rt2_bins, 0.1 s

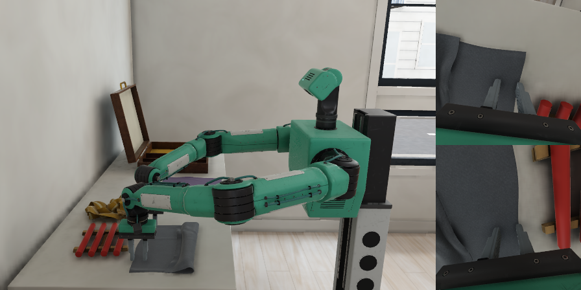R 690 67 20, 0 1 -100, 100 0 0, 29. L 695 248 20, 1 0 -100, 100 1 1, 29. Base. Camera 465 1367 686, -2 -97 -25, -100 1 2

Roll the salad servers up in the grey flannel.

0 128 128 128 128 128 128 188 128 128 128 128 128 128 188 128 128 128
